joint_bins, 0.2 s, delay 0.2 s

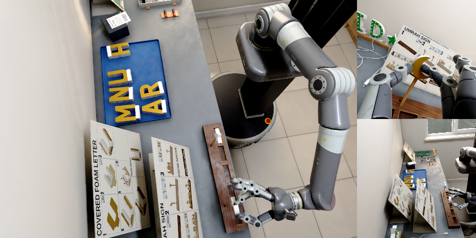R joints -97 67 -14 63 -104 96 165, 339 699 210, 100 -1 -9, 3 -91 41, 18, tips 0 -22 176, 30 95 176, 0 20 178, -30 95 176. Torso joints 746. Base. Camera 562 663 1125, -6 -35 -94, -99 15 0

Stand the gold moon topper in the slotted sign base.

126 137 122 119 126 136 124 6 128 128 128 128 128 128 128 128 128 128 128 128 128 128 128 128
